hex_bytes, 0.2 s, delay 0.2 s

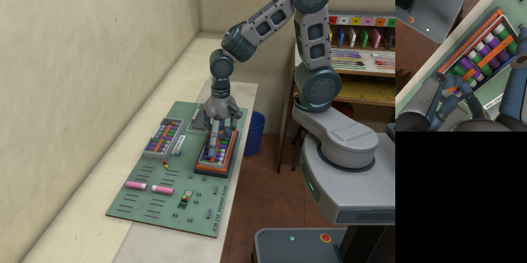R 55 624 833, -1 100 0, -97 -1 25, 0, tips 0 -8 157, 126 0 136, 0 8 156, -20 0 125. Base. Camera 686, -2 59 81, 100 3 0

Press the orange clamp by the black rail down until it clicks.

8007FD795800800800FFF80080E7FE800800800800800800800800800800800800
